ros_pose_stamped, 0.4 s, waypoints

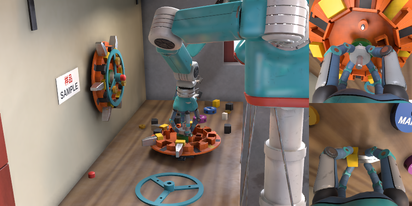R 410 -534 30, 0 0 -100, 0 100 0, 35, tips 0 -29 123, 21 0 123, 0 20 123, -28 0 123. L 336 -86 85, 5 -4 -100, -93 -36 -4, 34, tips 0 22 123, 24 0 123, 0 -26 123, -24 0 122. Base. Camera 98 1233 592, 24 -93 -29, -97 -24 -5
right_pose: {position: {x: 0.4098, y: -0.5343, z: 0.0302}, orientation: {x: 0.000, y: -1.000, z: 0.002, w: 0.001}}
right_gripper: {position: 0.0346}
right_thumb: {thumb_x: 0.0000, thumb_y: -0.0285, thumb_z: 0.1229}
right_index: {index_x: 0.0209, index_y: 0.0000, index_z: 0.1227}
right_middle: {middle_x: 0.0000, middle_y: 0.0195, middle_z: 0.1226}
right_ring: {ring_x: -0.0284, ring_y: 0.0000, ring_z: 0.1228}
left_pose: {position: {x: 0.3357, y: -0.0865, z: 0.0848}, orientation: {x: 0.824, y: -0.566, z: 0.032, w: 0.000}}
left_gripper: {position: 0.0344}
left_thumb: {thumb_x: 0.0000, thumb_y: 0.0223, thumb_z: 0.1231}
left_index: {index_x: 0.0236, index_y: 0.0000, index_z: 0.1232}
left_middle: {middle_x: 0.0000, middle_y: -0.0255, middle_z: 0.1230}
left_ring: {ring_x: -0.0243, ring_y: 0.0000, ring_z: 0.1225}
base: {forward: 0.0000, left: 0.0000, turn_left: 0.000}

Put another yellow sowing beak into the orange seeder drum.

right_pose: {position: {x: 0.4096, y: -0.5343, z: 0.0313}, orientation: {x: 0.000, y: -1.000, z: 0.002, w: 0.001}}
right_gripper: {position: 0.0199}
right_thumb: {thumb_x: 0.0000, thumb_y: -0.0176, thumb_z: 0.1193}
right_index: {index_x: 0.0061, index_y: 0.0000, index_z: 0.1158}
right_middle: {middle_x: 0.0000, middle_y: 0.0046, middle_z: 0.1156}
right_ring: {ring_x: -0.0126, ring_y: 0.0000, ring_z: 0.1173}
left_pose: {position: {x: 0.3356, y: -0.0866, z: 0.0785}, orientation: {x: 0.824, y: -0.566, z: 0.033, w: 0.000}}
left_gripper: {position: 0.0199}
left_thumb: {thumb_x: 0.0000, thumb_y: 0.0117, thumb_z: 0.1185}
left_index: {index_x: 0.0077, index_y: 0.0000, index_z: 0.1164}
left_middle: {middle_x: 0.0015, middle_y: -0.0100, middle_z: 0.1170}
left_ring: {ring_x: -0.0103, ring_y: 0.0000, ring_z: 0.1165}
base: {forward: 0.0001, left: 0.0000, turn_left: 0.000}
